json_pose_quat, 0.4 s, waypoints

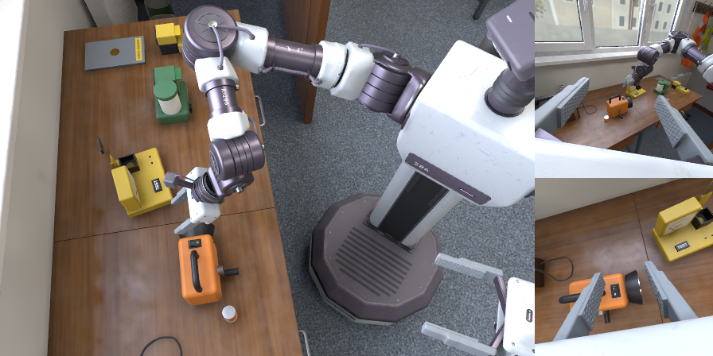R 501 -446 214, 45 -42 -79, -68 -73 0, 62. L 417 57 492, 24 -96 -11, -96 -22 -19, 104. Camera 658 -75 1138, -35 -26 -90, -58 81 -1
{"right": {"position": [0.501, -0.446, 0.214], "rotation": [0.119, 0.880, -0.346, 0.302], "gripper": 0.062}, "left": {"position": [0.417, 0.057, 0.492], "rotation": [0.357, 0.541, -0.515, 0.562], "gripper": 0.104}}

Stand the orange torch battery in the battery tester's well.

{"right": {"position": [0.520, -0.323, 0.195], "rotation": [0.116, 0.883, -0.344, 0.297]}, "left": {"position": [0.418, 0.058, 0.492], "rotation": [0.357, 0.540, -0.515, 0.562]}}
